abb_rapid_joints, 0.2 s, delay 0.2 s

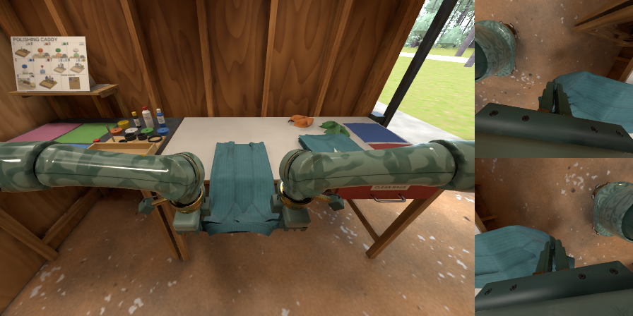R joints 108 36 -104 119 109 -93 22, 454 -124 911, 16 0 -99, -99 0 -16, 7. L joints 107 33 -103 118 109 -94 25, 448 105 908, 15 -1 -99, 99 0 15, 6. Torso joints 266. Base. Head 0 35. Camera 184 0 1317, 81 0 -58, 0 -100 0
T_ROB_R: MoveAbsJ [108.0,35.8,-103.6,119.0,109.2,-92.9,21.8], vmax, fine, tool0;
T_ROB_R: g_MoveTo 7.4;
T_ROB_L: MoveAbsJ [106.6,32.7,-102.6,118.5,109.1,-93.7,25.3], vmax, fine, tool0;
T_ROB_L: g_MoveTo 6.1;
Set_torso [265.8];
Set_base [0.0,0.0,0.0];
Set_head [0.0,35.5];

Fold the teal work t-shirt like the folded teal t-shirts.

T_ROB_R: MoveAbsJ [111.5,32.9,-101.5,104.6,128.9,-99.1,10.3], vmax, fine, tool0;
T_ROB_R: g_MoveTo 7.6;
T_ROB_L: MoveAbsJ [110.2,29.2,-100.5,104.3,128.1,-99.2,14.8], vmax, fine, tool0;
T_ROB_L: g_MoveTo 5.0;
Set_base [0.1,0.0,0.0];
